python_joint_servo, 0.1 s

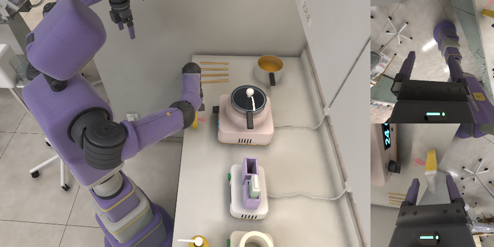R joints 71 5 -79 53 68 -84 -27, 424 -10 129, 0 0 -100, -97 26 0, 56. L joints 109 62 -87 90 98 -108 30, 358 282 355, 0 0 -100, 0 -100 0, 68. Torso joints 521. Camera -29 -554 946, 37 48 -80, 76 -64 -4
right.servo_j([1.231, 0.086, -1.386, 0.932, 1.191, -1.467, -0.477])
right.gripper.move(0.056)
left.servo_j([1.894, 1.076, -1.519, 1.566, 1.711, -1.881, 0.515])
left.gripper.move(0.068)
torso.move(0.521)

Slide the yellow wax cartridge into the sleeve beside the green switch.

right.servo_j([1.189, 0.053, -1.397, 0.850, 1.166, -1.405, -0.515])
